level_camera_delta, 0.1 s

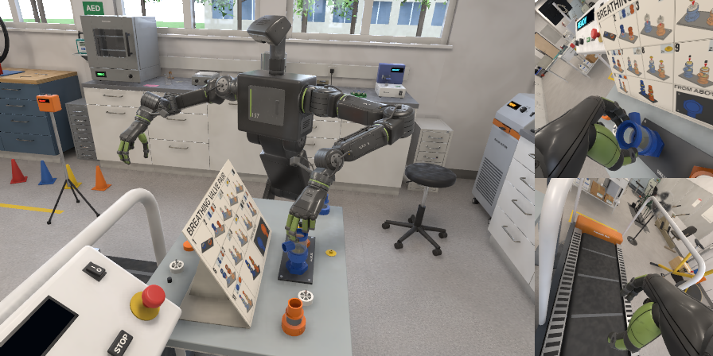R -487 511 1239, 2 100 -3, -62 -1 -78, 64, tips 15 7 124, 24 86 126, 6 86 125, -10 41 66, -22 39 59. L 107 557 825, 1 100 1, 62 -1 79, 42, tips 15 -18 124, 24 -75 125, 6 -74 125, -10 -40 61, -20 -39 55. Base. Camera 692, 1 43 90, 100 -3 0

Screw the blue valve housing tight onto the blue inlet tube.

R500500500500500500499t500500500i500500500m500500500r500500500l500500500 L500500500500533500485t501482496i499510499m500507498r500500498l500500498 B500500500
